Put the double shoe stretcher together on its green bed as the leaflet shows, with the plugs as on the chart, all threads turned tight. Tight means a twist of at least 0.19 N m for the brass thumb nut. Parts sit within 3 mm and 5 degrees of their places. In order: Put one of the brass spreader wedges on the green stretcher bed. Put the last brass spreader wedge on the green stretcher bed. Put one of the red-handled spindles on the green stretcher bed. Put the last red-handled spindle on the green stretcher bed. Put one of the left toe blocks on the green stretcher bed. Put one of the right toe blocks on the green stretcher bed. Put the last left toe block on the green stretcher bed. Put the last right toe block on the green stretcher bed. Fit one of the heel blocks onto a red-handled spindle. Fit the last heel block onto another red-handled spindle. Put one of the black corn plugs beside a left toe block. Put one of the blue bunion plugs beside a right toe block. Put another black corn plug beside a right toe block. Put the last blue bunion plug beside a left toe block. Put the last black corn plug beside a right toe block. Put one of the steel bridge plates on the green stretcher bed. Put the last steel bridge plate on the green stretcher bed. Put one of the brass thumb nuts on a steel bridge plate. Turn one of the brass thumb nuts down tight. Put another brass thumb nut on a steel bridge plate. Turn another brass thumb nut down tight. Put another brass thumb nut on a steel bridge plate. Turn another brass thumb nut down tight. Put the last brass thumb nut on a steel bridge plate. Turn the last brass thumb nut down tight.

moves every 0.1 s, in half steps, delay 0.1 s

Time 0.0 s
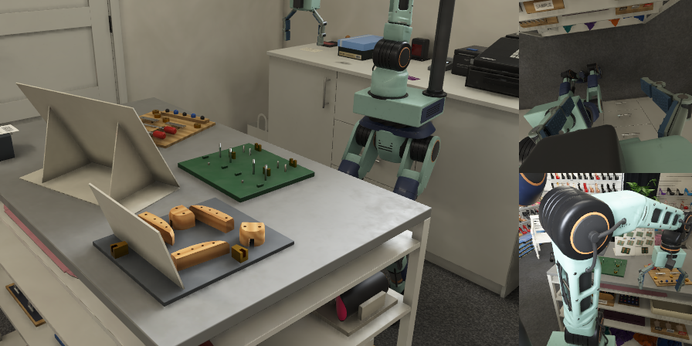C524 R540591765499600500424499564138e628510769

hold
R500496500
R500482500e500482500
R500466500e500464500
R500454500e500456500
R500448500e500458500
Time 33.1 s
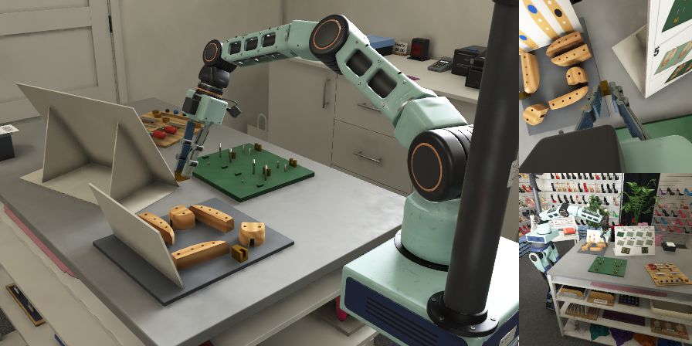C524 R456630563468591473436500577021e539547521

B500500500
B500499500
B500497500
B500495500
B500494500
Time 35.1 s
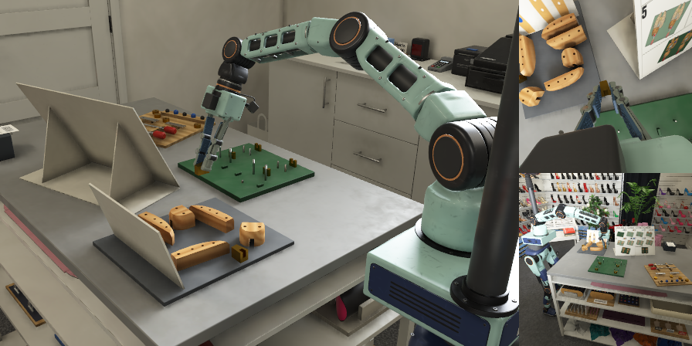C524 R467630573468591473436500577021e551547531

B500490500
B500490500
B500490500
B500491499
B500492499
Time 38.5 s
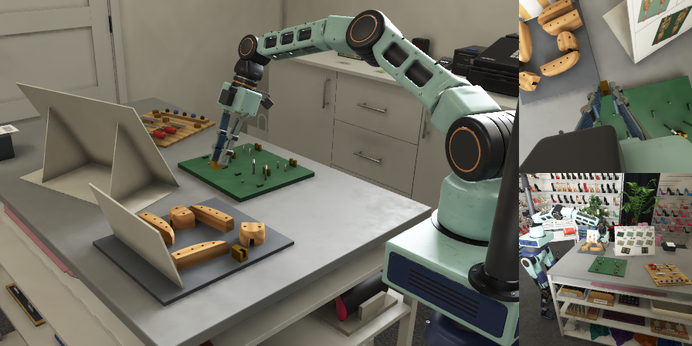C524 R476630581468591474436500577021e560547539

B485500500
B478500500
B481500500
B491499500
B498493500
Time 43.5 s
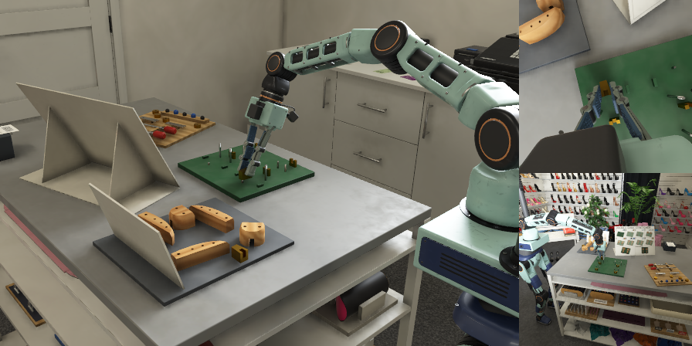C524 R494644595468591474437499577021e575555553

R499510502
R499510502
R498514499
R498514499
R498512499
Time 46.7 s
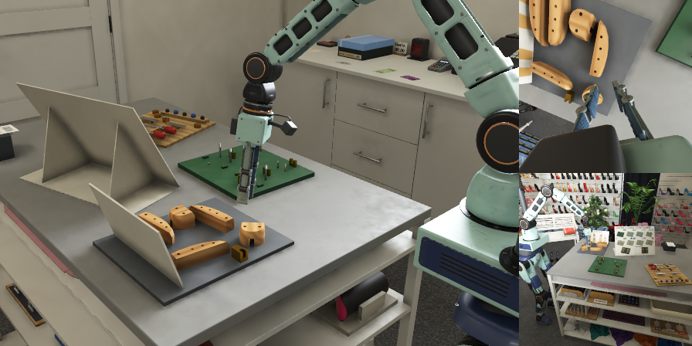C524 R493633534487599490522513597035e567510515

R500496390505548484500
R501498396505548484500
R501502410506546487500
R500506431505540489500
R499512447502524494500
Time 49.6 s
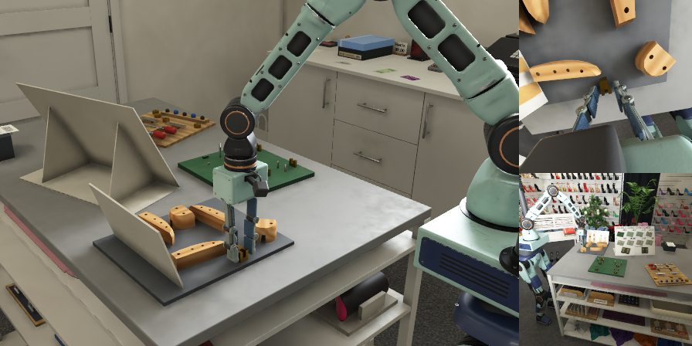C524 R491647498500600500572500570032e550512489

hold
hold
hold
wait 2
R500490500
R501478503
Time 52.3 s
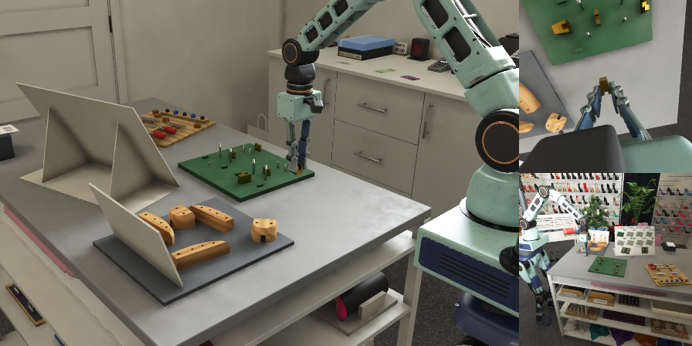C524 R526632578501600499575500566021e572512523

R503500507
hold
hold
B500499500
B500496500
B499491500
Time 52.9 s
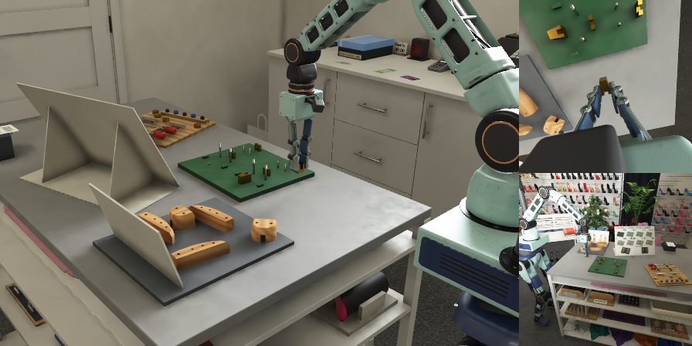C524 R527632580501600499576500565021e572513524

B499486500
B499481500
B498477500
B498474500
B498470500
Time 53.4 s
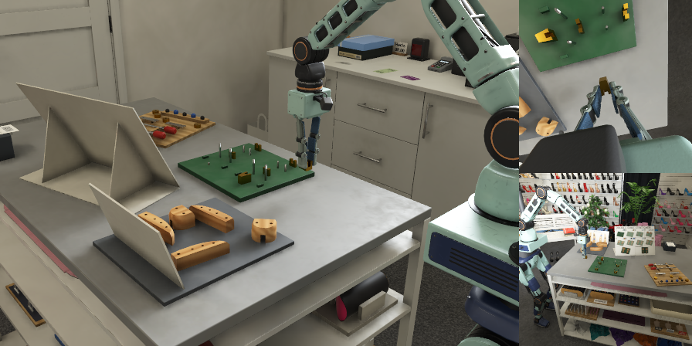C524 R533632585501600499576500565021e579513529

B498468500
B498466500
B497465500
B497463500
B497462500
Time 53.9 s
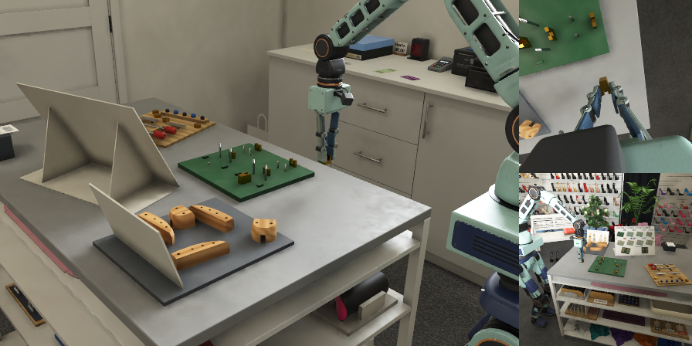C524 R547632596501600499576500565021e593513540

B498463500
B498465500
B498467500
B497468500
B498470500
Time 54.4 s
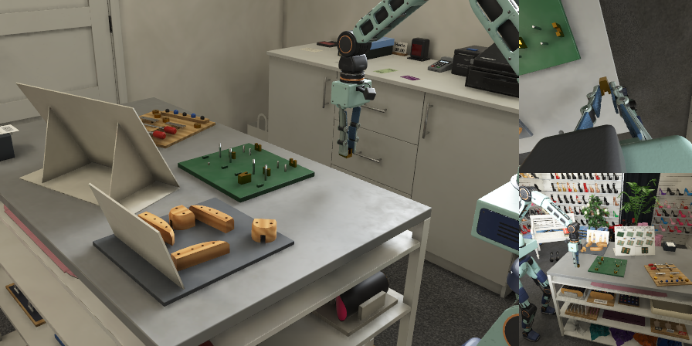C524 R563632608501600499576500565021e609513552

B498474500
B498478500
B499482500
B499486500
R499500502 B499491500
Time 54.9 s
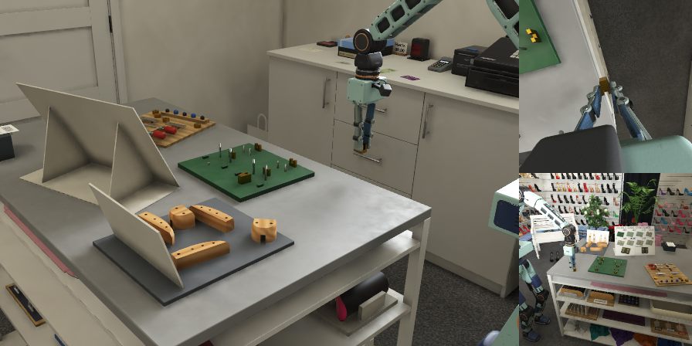C524 R574632616501600499576500565021e620513560

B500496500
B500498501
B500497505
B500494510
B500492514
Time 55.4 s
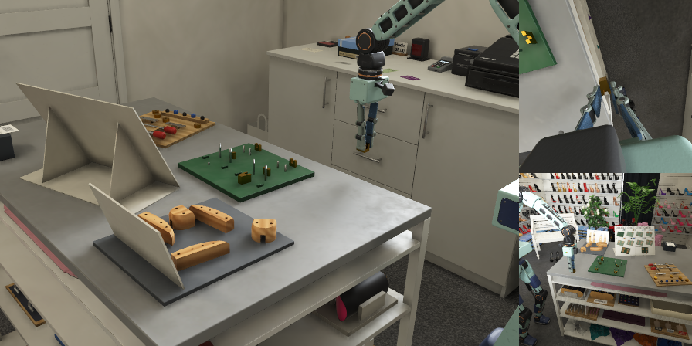C524 R576632618501600499576500566021e622513562

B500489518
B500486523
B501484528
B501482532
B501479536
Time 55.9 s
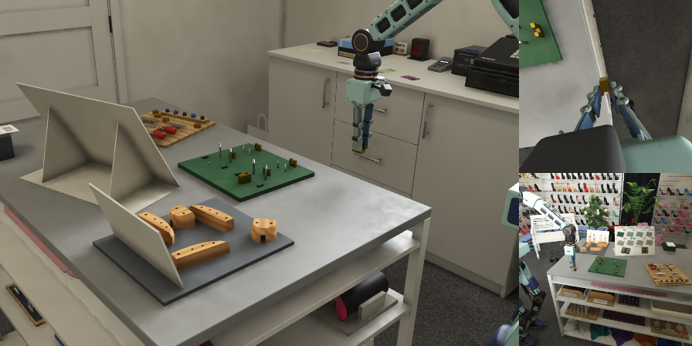C524 R573632615501600499571500570021e622513563

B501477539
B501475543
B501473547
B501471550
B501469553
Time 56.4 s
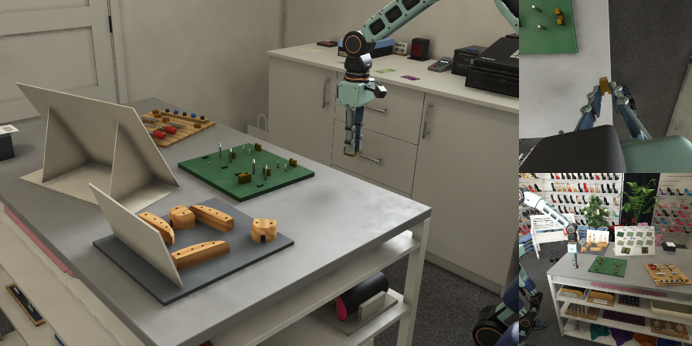C524 R565632608501600499558500581021e622513565

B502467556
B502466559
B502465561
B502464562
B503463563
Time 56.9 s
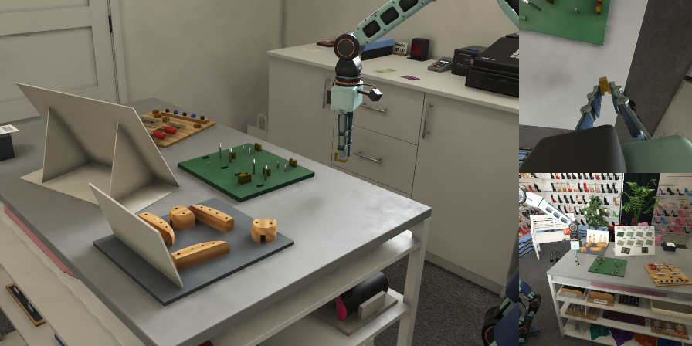C524 R557632598501600500539500592021e623513567

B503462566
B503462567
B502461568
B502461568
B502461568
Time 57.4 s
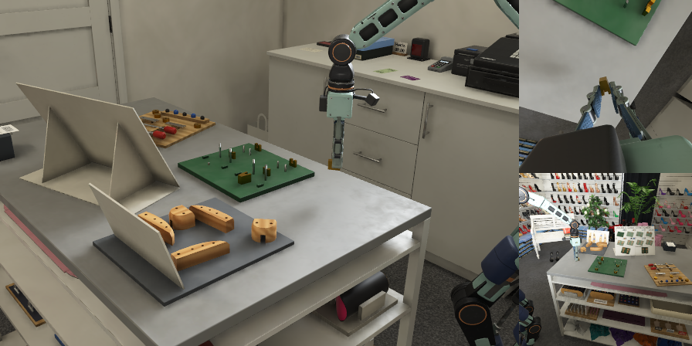C524 R551632583501600500515500599021e622513570

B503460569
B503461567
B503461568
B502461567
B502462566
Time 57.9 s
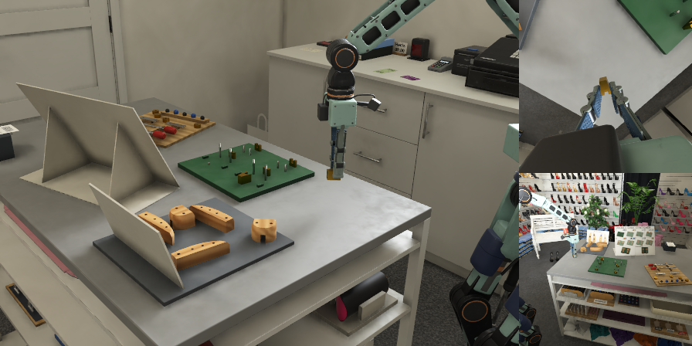C524 R549632568501600500489500599021e620513573

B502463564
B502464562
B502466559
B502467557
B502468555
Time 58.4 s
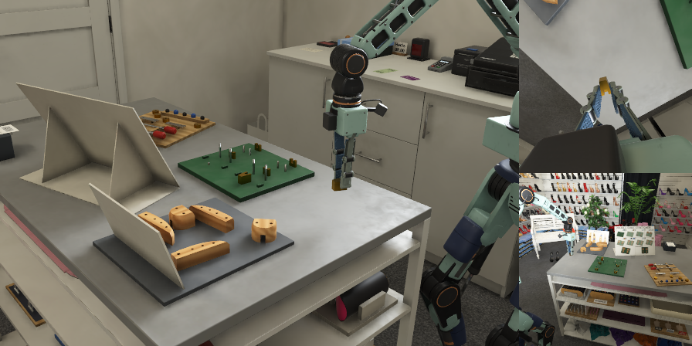C524 R550632553501600501466500594021e619513576

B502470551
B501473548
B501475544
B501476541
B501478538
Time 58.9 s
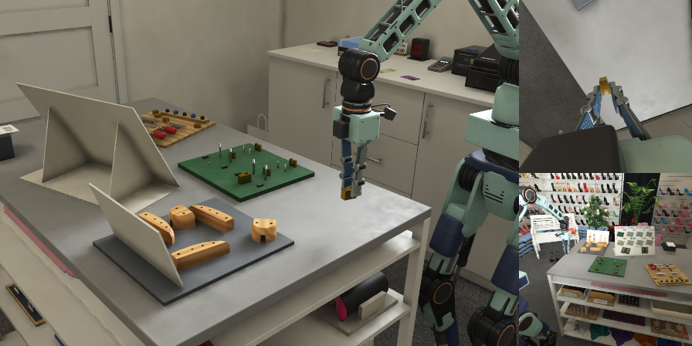C524 R554632542501600501448500586021e617513577

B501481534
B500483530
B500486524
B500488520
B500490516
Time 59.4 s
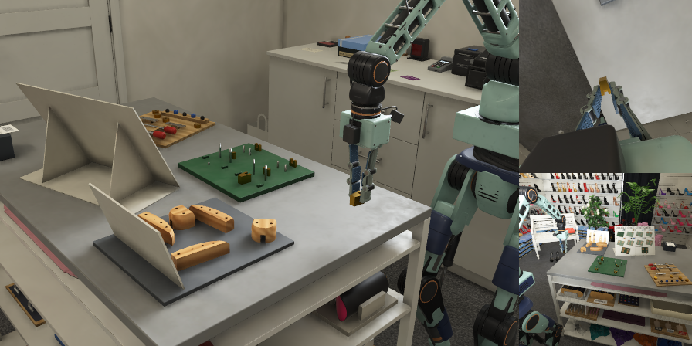C524 R557632535501600501439500579021e615513578

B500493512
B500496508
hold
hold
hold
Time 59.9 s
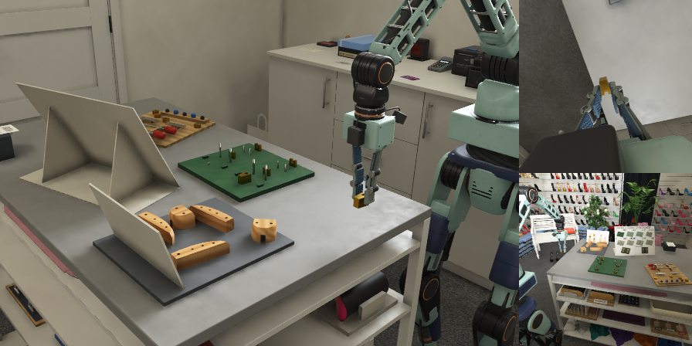C524 R559632533501600501435500576021e615513578

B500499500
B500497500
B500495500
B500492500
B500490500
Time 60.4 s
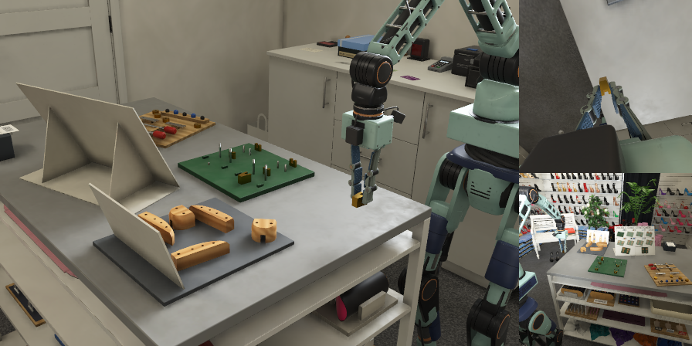C524 R558632534501600501435500576021e614513579

B500487499
B500485499
B499482499
B499480499
B500478499
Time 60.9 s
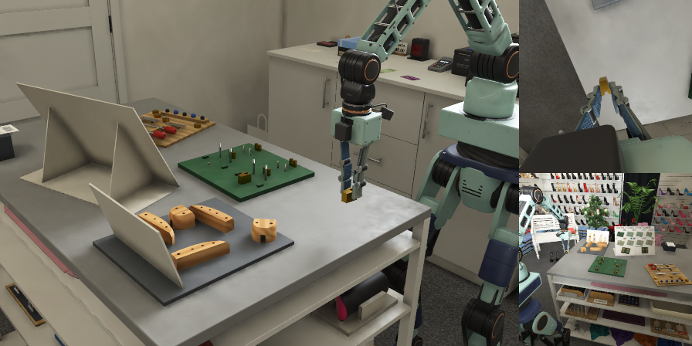C524 R552632541501600501435500576021e609513585

B500476499
B499473498
B499472498
B500469498
B500468498
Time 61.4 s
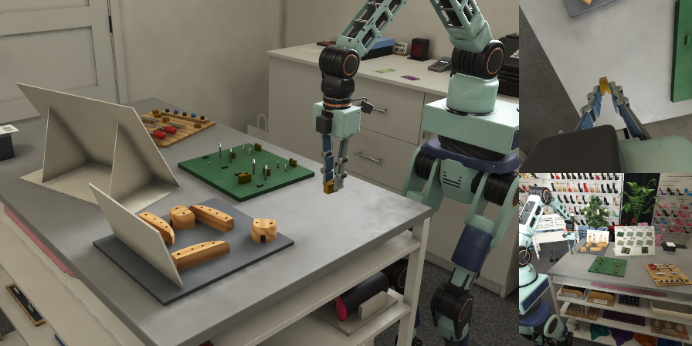C524 R543632552501600501436500577021e600513596

B499467498
B499465498
B499464498
B499464498
B499462498
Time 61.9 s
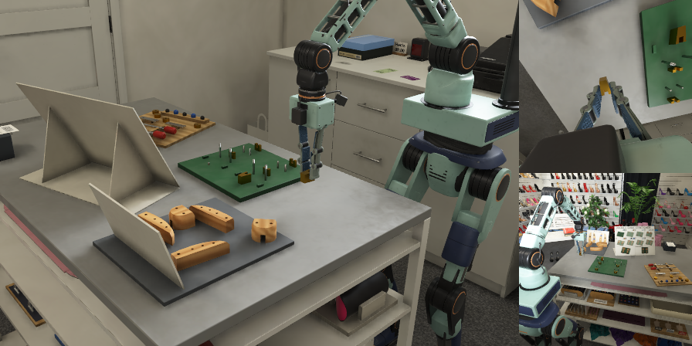C524 R530632568501600501436500577021e588513610

B500461498
B500460497
B499461497
B499461498
B499460498
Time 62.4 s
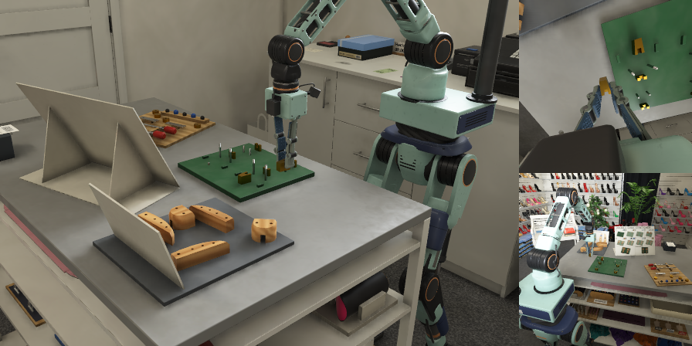C524 R515632585501600501437500578021e574513627

B499460498
B499460498
B500461498
B500462497
B499463497
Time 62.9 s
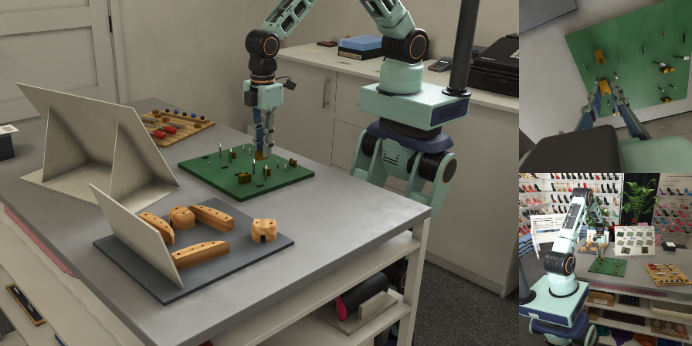C524 R501632603501600501438500578021e560513645

B499464498
B499465498
B499466498
B499467498
B500469498
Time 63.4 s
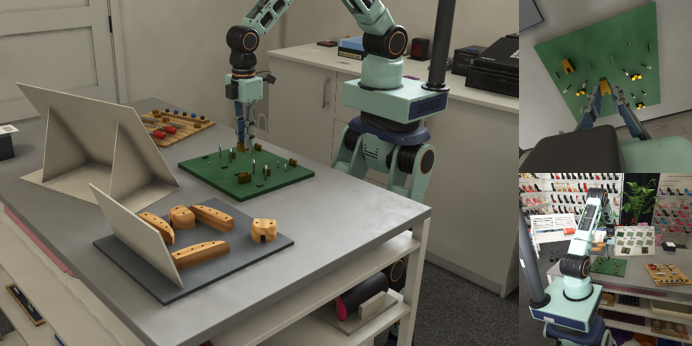C524 R488632619501600501438500579021e548513661

B500472498
B500473499
B499474499
B499476499
B500479499
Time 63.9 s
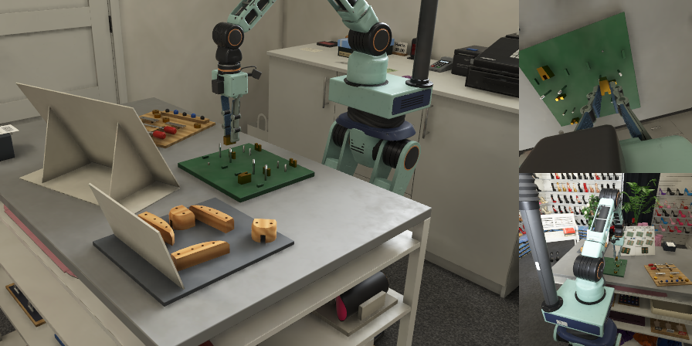C524 R478632632501600501439500579021e538513673

B500482499
B500484499
B500486499
B500489499
B499492499
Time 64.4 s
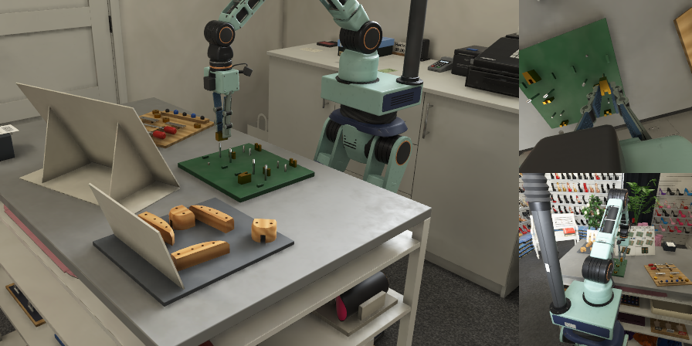C524 R472632640501600501439500579021e531513681

B499494500
B500496500
hold
hold
hold
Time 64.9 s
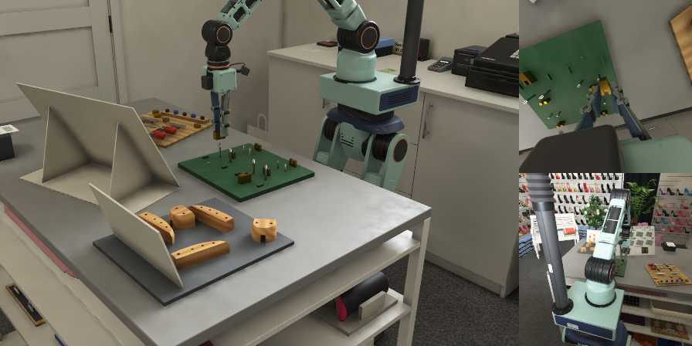C524 R471632641501600501439500579021e530513684

hold
hold
B503500501
B514502507
B528504514
B536505518
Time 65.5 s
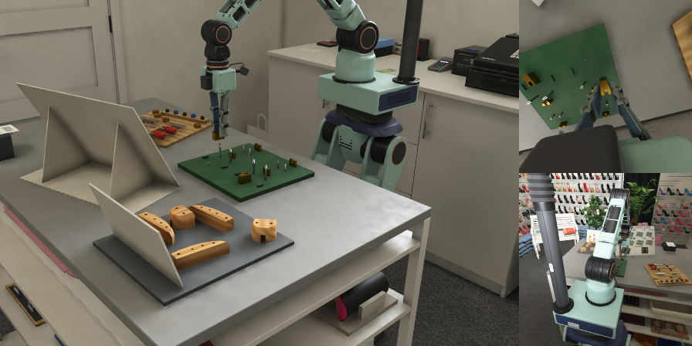C524 R470632638501600500438500579021e528513682

B532504516
B519502509
hold
hold
hold
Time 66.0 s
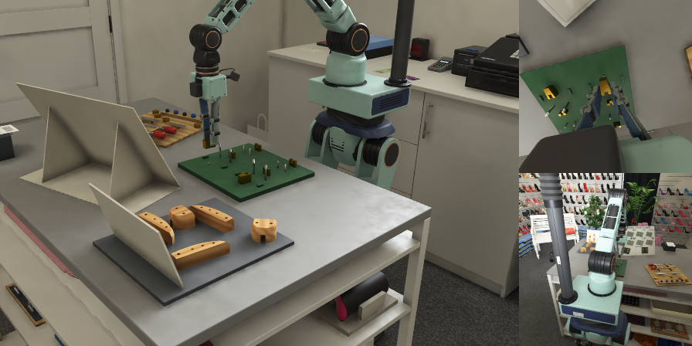C524 R465632624501600501435500576021e521513669

hold
hold
hold
R502510501
R502522501
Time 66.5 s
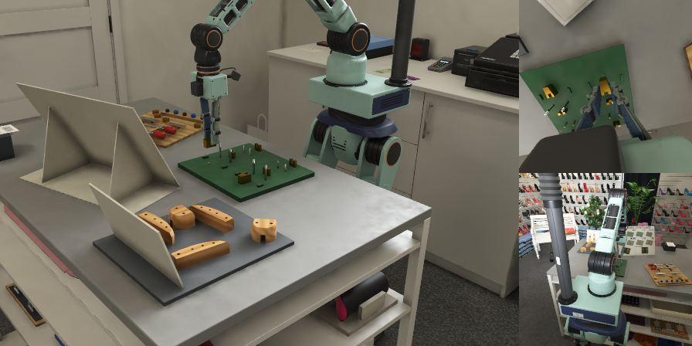C524 R465632625501600501435500576021e522513670

R502536501499500502500
R502540501
R500532500
R498518499
R500508500
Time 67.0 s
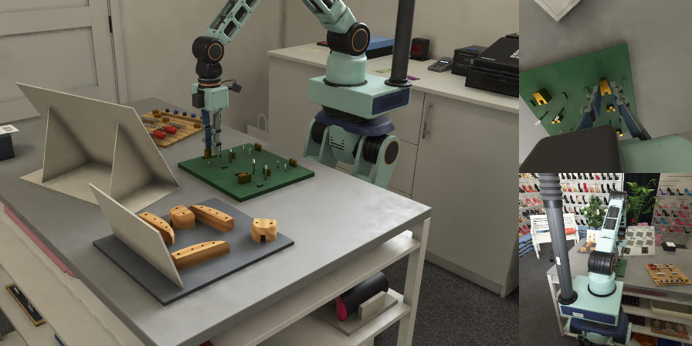C524 R466641625500600500435500576021e519516668

hold
R500500500500502500500
hold
hold
hold
hold
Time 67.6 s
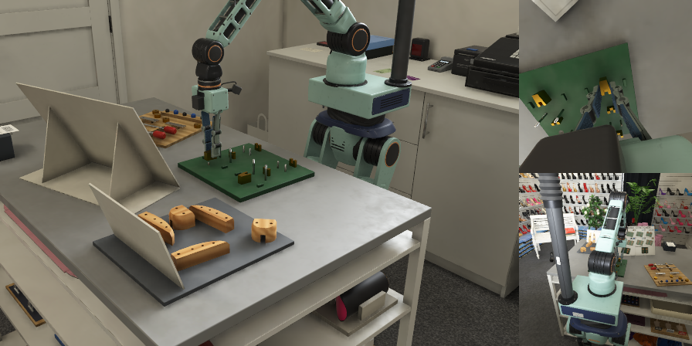C524 R465642625500600500436500577021e519517668

R500500500500498500500
R499504497499496502500
R499508494
R501510496
R499510497
R500510500
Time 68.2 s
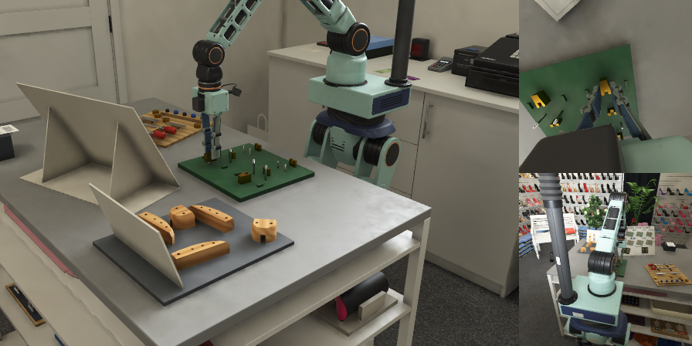C524 R465643624500600500435500576021e518517667

R499510502
R500510500
R500510500
R500510500
R498508499
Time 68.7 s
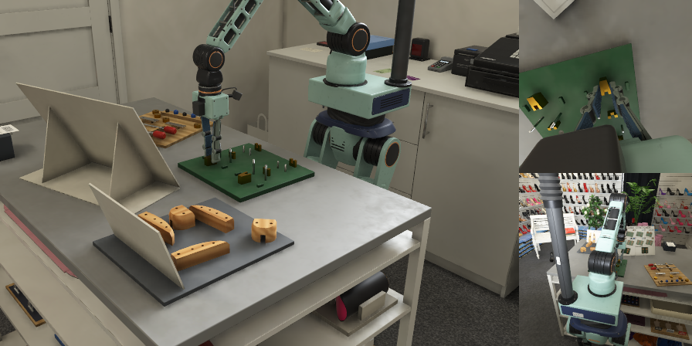C524 R465646624500600500435500576021e518518666

R498500499
R500500500
hold
hold
hold
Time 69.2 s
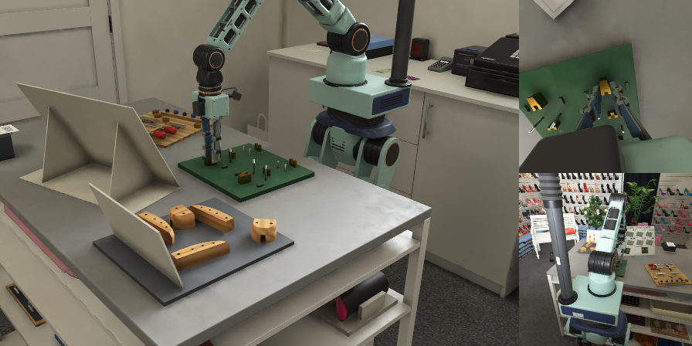C524 R465646624500600500434500576021e518519666

hold
R500502500500500500510
hold
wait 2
R500498500
R500490500
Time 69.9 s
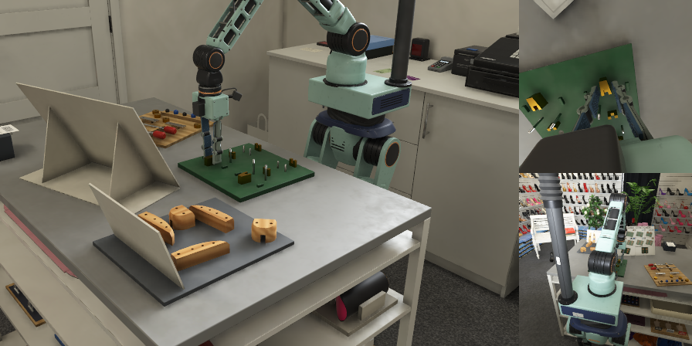C524 R465646624500600500435500576031e517519666

R500480500
R493464507
R483450515500502500490
R461452534497516501500
R440468556493534503500
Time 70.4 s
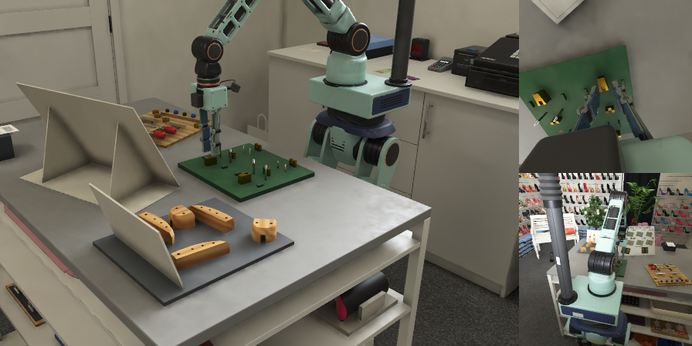C524 R464639626499600500435500576031e519515669

R419482574491546503500
R414490578489546502500
R410496580490546501500
R410496580490546501500
R409494582490546501500
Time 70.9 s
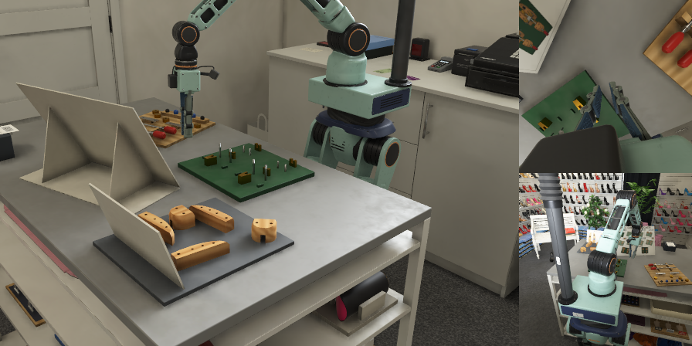C524 R443633645496600493469506595021e513515679

R412494581490544501500
R412494581488544500500
R413494579488544500500
R410494580488544500500
R412494576488542500500
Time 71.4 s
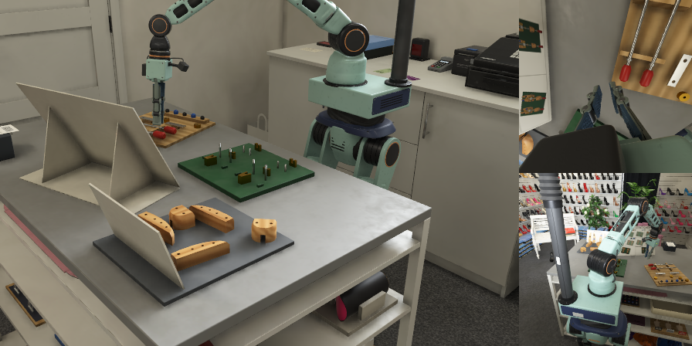C524 R418632667492599485511516598021e502524691

R420498572487542498500
R433502563488540497500
R447508549491530499500
R461514534496516499500
R477518521499506502500
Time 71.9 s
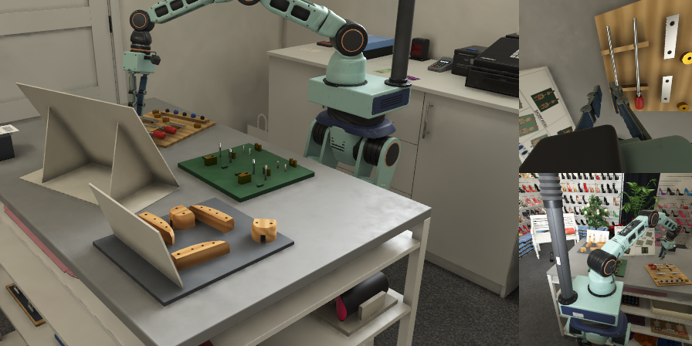C524 R398632685488597478545525586021e491539701

R488516507
R497510501
hold
R500502500
hold
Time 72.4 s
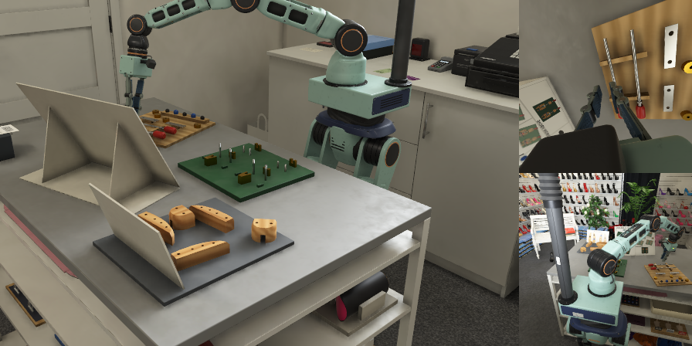C524 R395635688487597478548526584021e489543703

hold
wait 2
R506508506500502500500
R513516513
R515526517500504500500
R515532514
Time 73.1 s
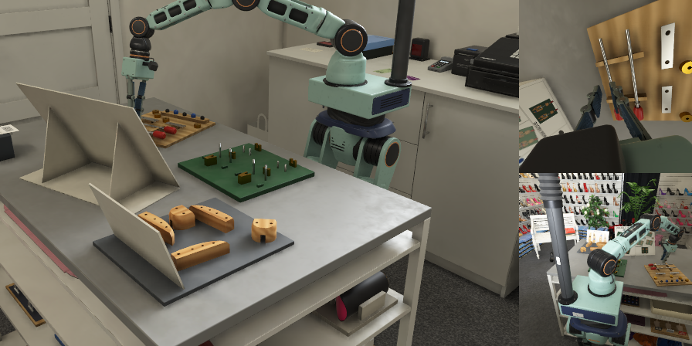C524 R397638690487597478548526584021e489542703

R508538505500502500500
R499536497
R497530493
R496518495
R499508497
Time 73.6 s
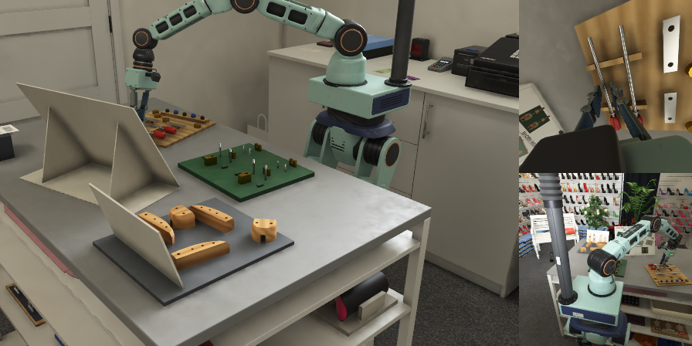C524 R398647690486597478550526583021e489544704

hold
hold
R500500500500500500479
hold
hold
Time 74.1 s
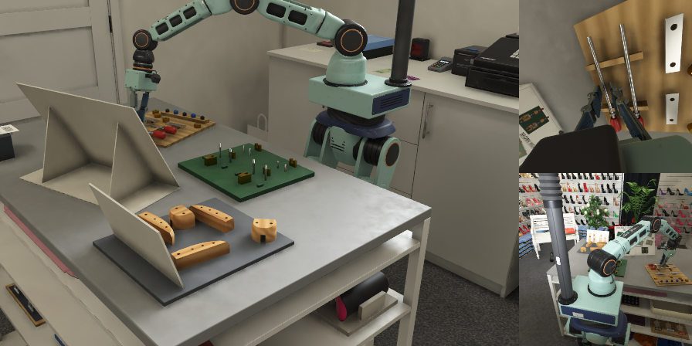C524 R398647690486597478550526583017e488545703

hold
R501500503
hold
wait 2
R501488503
R502474501
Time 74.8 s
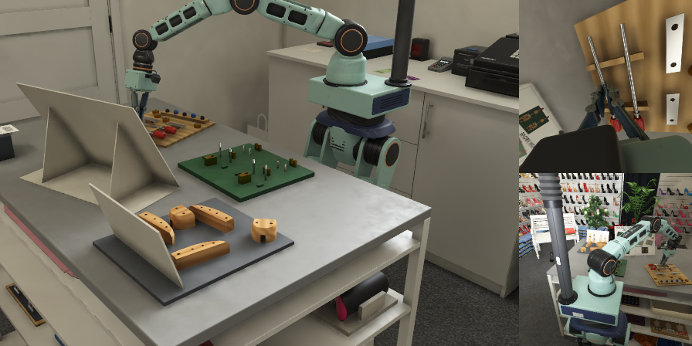C524 R398647690486597478549526583007e488545703

R512452493502500501500
R526442479502496501500
R554448461504484501500
R578466443509474501500
R592478431509470501500
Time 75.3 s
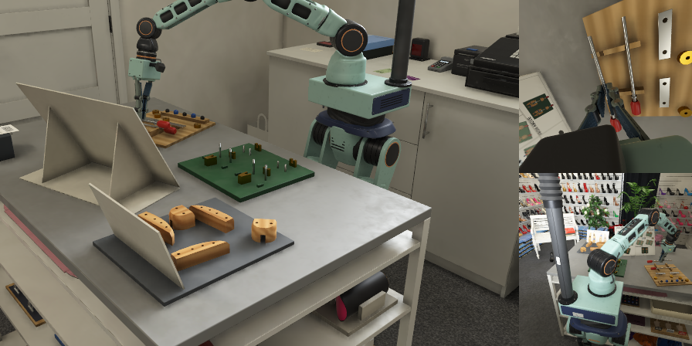C524 R402637687486597479547525584007e494533701

R600484427510468499500
R601488429510468499500
R602488428510468499500
R602490428509470497500
R602492428509470497500
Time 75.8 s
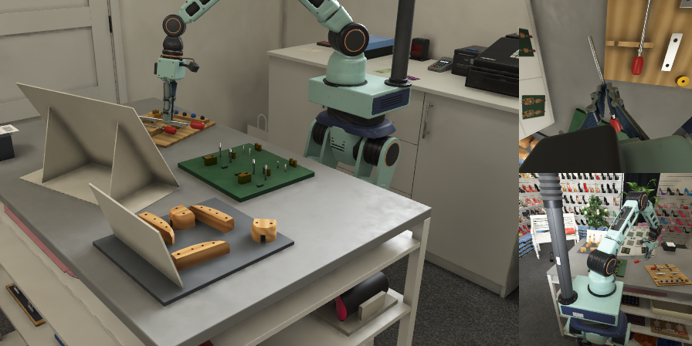C524 R430632667489598485517517597007e510514691

R602494428508468498500
R601496429508468498500
R601498429508470495500
R599500428508470495500
R599504428507468497500
